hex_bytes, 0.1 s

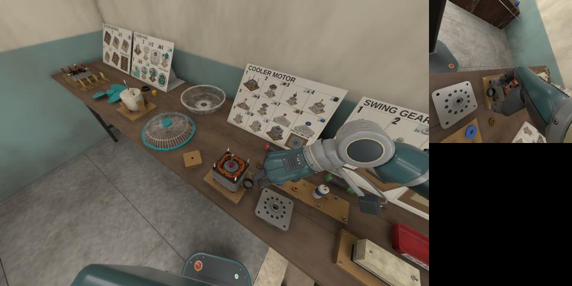R 162 401 196, 0 97 24, -99 3 -11, 44, tips 15 17 124, 24 75 125, 6 77 125, -10 40 66, -21 39 59. Base. Camera 560, 0 76 65, 100 0 0

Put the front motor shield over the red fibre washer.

8BD7A888C81781C68CA8880080080080080D800800800800800800800800800800800800800
